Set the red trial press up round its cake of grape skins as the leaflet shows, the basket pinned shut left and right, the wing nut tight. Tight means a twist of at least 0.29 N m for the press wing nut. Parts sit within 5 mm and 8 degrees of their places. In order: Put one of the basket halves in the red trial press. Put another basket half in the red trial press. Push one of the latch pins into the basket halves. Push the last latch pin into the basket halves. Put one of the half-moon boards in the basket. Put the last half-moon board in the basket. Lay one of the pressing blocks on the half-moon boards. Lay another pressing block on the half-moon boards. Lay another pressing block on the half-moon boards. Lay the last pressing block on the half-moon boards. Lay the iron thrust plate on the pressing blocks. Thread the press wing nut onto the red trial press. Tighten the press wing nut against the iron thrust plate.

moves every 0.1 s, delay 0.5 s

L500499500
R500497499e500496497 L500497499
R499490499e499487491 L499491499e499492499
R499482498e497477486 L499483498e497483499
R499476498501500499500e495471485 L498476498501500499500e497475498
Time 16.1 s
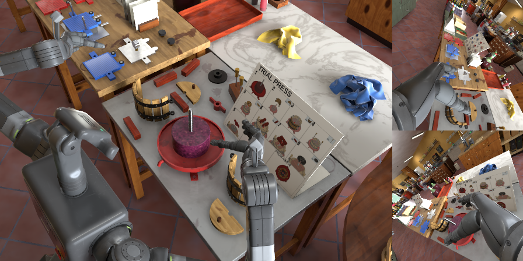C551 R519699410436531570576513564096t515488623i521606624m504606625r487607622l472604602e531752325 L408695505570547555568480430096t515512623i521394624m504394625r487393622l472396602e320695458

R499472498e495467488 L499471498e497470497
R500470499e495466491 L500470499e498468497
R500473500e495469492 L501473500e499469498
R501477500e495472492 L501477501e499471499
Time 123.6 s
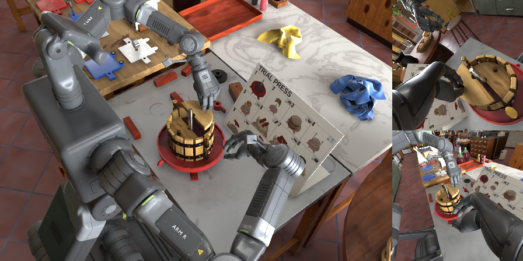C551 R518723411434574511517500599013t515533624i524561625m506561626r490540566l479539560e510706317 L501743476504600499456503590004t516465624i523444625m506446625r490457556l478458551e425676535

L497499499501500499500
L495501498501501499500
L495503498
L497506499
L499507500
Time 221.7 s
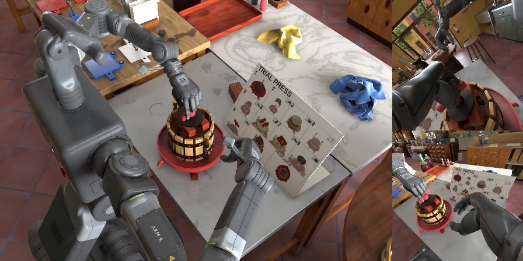C551 R518723411448574543564500577027t515526625i523567625m506568625r490540566l479539560e492687302 L487738461512594468445533576000t521456580i517447626m507457574r490460566l478461560e407696544

Li503516494
hold
hold
L502500498i503517494
L510499495
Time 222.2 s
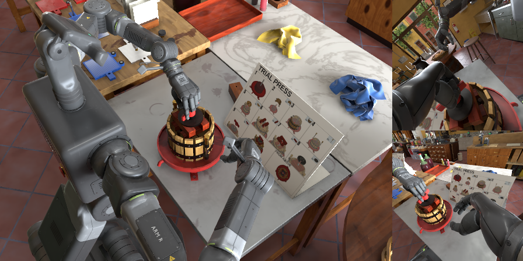C551 R518723411448574543564500577027t515526625i523567625m506568625r490540566l479539560e492687302 L486738462512594468445533576000t521456580i516445627m507457574r490459566l478461560e406696544

L514496496500500500500
L515491499i502512495
L513481502i502509495e512489496
L509473502i501504498e507484498
L505464502i499493503e503480499
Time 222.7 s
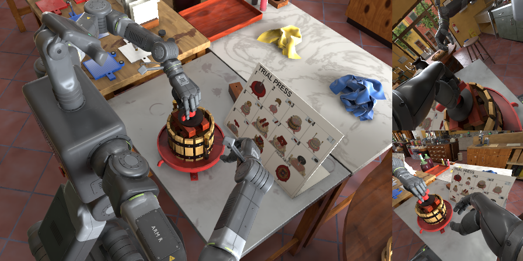C551 R518723411448574543564500577027t515526625i523567625m506568625r490540566l479539560e492687302 L487738461512594468445533576000t521456580i517449625m507457574r490459566l478461560e407697544

L499460502i498490505
L489463510i498491504
L477472520
L467481529
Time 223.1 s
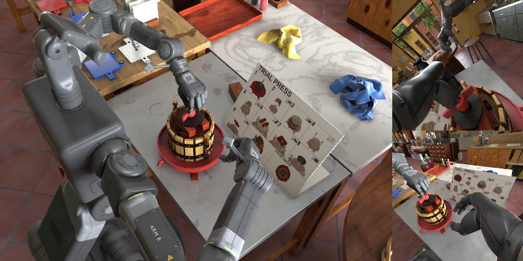C551 R518723411448574543564500577027t515526625i523567625m506568625r490540566l479539560e492687302 L492733460512594468445533576000t521456580i519464619m507457574r490460566l478461560e413695542

L461486533e453502509
L459491534e448501507
L459492535
L460493535
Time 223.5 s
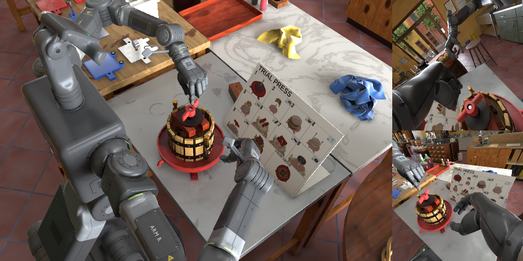C551 R518723410448574543564500577027t515526625i523567625m506568625r490540566l479539560e492686302 L491720462512594468445533576000t521456580i518453624m507457574r490459566l478461560e412688542

L460494535
L460494535
L460494535
L462495533
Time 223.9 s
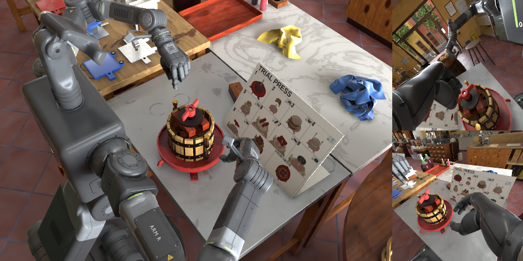C551 R518723411448574543564500577027t515526625i523567625m506568625r490540566l479539560e492687302 L476714475512594468444533576000t521456580i517452624m507457574r490459566l478461560e394689546

L466496530
L472496526
L478497522
L487498513
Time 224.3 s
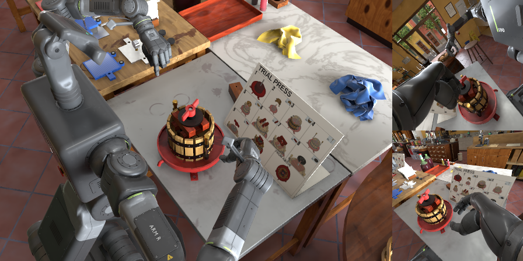C551 R518723411448574543564500577027t515526625i523567625m506568625r490540566l479539560e492686302 L461712488513594468445534576000t521456580i517452624m507457574r490459566l478461560e374691545

L495499506
hold
hold
hold
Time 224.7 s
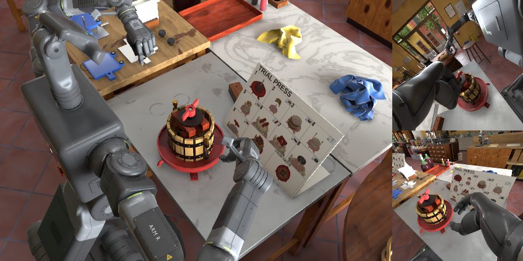C551 R518723411448574543564500577027t515526625i523567625m506568625r490540566l479539560e492686302 L448710499513594468445534576000t521456580i517452624m507457574r490460566l478461560e358692541

hold
hold
hold
L501500500
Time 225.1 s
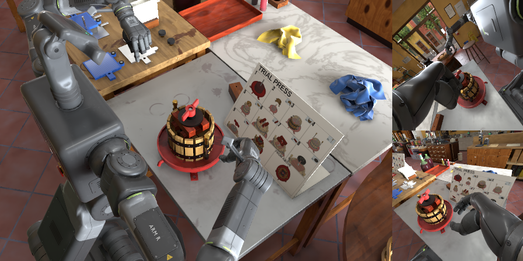C551 R518723411448574543564500577027t515526625i523567625m506568625r490540566l479539560e492686302 L445710501512594468445533576000t521456580i517452624m507457574r490460566l478461560e354692539

L502500500
hold
hold
hold
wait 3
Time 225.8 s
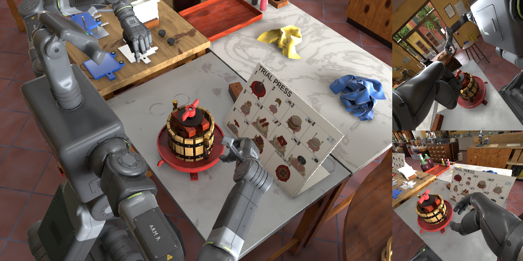C551 R518723411448574543564500577027t515526625i523567625m506568625r490540566l479539560e492686302 L445710501512594468445533576000t521456580i517452624m507457574r490460566l478461560e355692540

hold
hold
hold
hold
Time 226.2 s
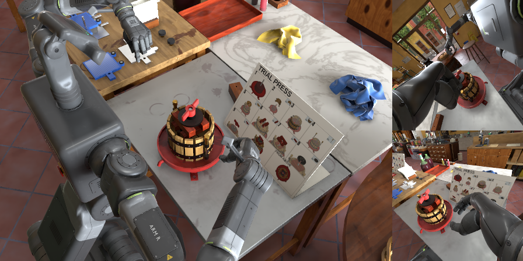C551 R518723411448574543564500577027t515526625i523567625m506568625r490540566l479539560e492686302 L446710501512594468445533576000t521456580i517452624m507457574r490460566l478461560e355692540

hold
hold
hold
hold
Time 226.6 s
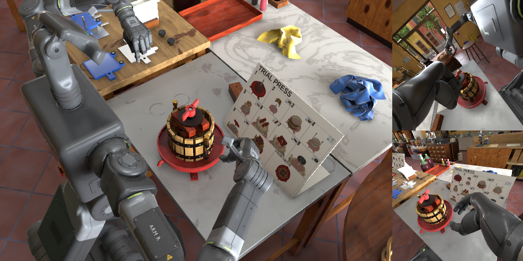C551 R518723411448574543564500577027t515526625i523567625m506568625r490540566l479539560e492686302 L445710501512594468445533576000t521456580i517452624m507457574r490459566l478461560e355692540

done
